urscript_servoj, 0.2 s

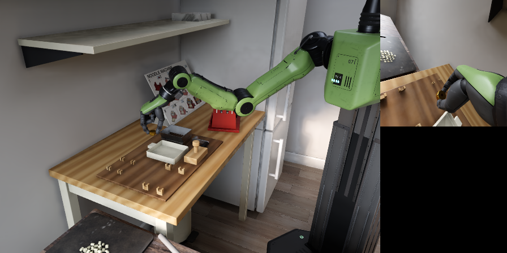R joints 48 16 74 -87 18, 690 -328 1004, -1 0 -100, 89 -45 -1, 9, tips 15 29 124, 15 63 125, 6 45 63, -10 43 55. Torso joints 730. Base. Camera 1034 607 1467, -43 -80 -41, -88 47 0
servoj([0.8378, 0.2834, 1.2847, -1.5223, 0.3160])
rq_move(230)
set_thumb([0.015, 0.029, 0.124])
set_index([0.015, 0.063, 0.125])
set_middle([0.006, 0.045, 0.063])
set_ring([-0.010, 0.043, 0.055])
set_torso([0.730])
set_base([0.000, 0.000, 0.0000])

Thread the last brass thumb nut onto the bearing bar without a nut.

servoj([0.8371, 0.2821, 1.2878, -1.5234, 0.3167])
rq_move(255)
set_thumb([0.016, 0.043, 0.120])
set_index([0.017, 0.050, 0.121])
set_middle([0.006, 0.045, 0.062])
set_base([-0.045, 0.001, -0.0304])
